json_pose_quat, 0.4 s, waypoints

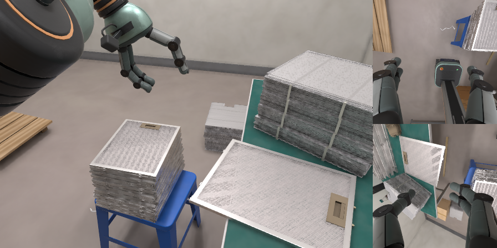R 332 -437 1016, 15 -48 -87, 2 88 -48, 68, tips 0 -48 146, 12 37 147, -12 37 147. L 545 237 956, 0 0 -100, 0 -100 0, 126, tips 0 75 145, 12 -74 147, -12 -74 147. Camera -167 -624 1255, 80 22 -56, 26 -97 -1
{"right": {"position": [0.332, -0.437, 1.016], "rotation": [0.073, -0.011, 0.966, -0.247], "gripper": 0.068, "thumb": [0.000, -0.048, 0.146], "index": [0.012, 0.037, 0.147], "middle": [-0.012, 0.037, 0.147]}, "left": {"position": [0.545, 0.237, 0.956], "rotation": [0.001, -1.000, 0.000, 0.001], "gripper": 0.126, "thumb": [0.000, 0.075, 0.145], "index": [0.012, -0.074, 0.147], "middle": [-0.012, -0.074, 0.147]}}

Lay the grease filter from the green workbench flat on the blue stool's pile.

{"right": {"position": [0.351, -0.456, 1.029], "rotation": [0.069, 0.004, 0.917, -0.392], "gripper": 0.040, "thumb": [0.000, -0.031, 0.146], "index": [0.012, 0.025, 0.147], "middle": [-0.012, 0.025, 0.147]}, "left": {"position": [0.545, 0.237, 0.955], "rotation": [0.001, -1.000, 0.000, 0.000]}}
